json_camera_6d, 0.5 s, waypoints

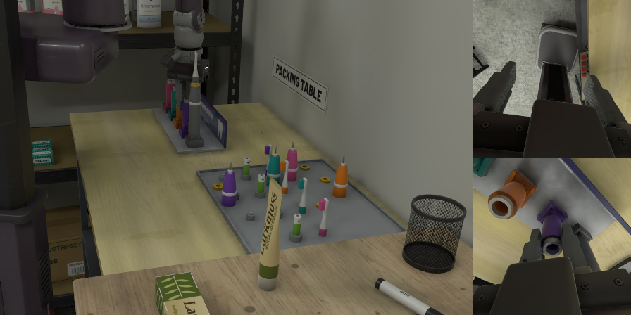R -126 -133 1471, -4 92 39, 94 17 -29, 28. L -549 -371 1377, -5 92 39, 100 6 -3, 94. Base. Camera 549, 5 -92 -39
{"right": {"position": [-0.126, -0.133, 1.471], "rotation": [0.337, -0.355, 0.872, 0.940, 0.171, -0.294], "gripper": 0.028}, "left": {"position": [-0.549, -0.371, 1.377], "rotation": [0.048, -0.386, 0.921, 0.998, 0.064, -0.025], "gripper": 0.094}, "base": [0.000, 0.000, 0.000]}

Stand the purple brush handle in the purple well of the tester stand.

{"right": {"position": [-0.126, -0.124, 1.474], "rotation": [0.336, -0.355, 0.872, 0.941, 0.170, -0.294], "gripper": 0.000}, "left": {"position": [-0.549, -0.371, 1.377], "rotation": [0.048, -0.387, 0.921, 0.998, 0.064, -0.025], "gripper": 0.094}, "base": [0.000, 0.000, 0.000]}
